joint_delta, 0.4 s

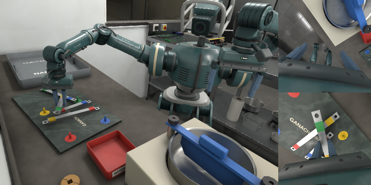R joints -29 118 14 71 -61 81 -32, 433 -570 69, 1 0 -100, 37 -93 0, 19. L joints 138 5 -123 58 -37 98 -138, 492 52 262, 0 0 -100, 0 -100 0, 110. Torso joints 266. Base. Camera 1045 -137 498, -88 -14 -46, -20 98 7

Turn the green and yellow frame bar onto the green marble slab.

R557420477412429560094481 B500500500
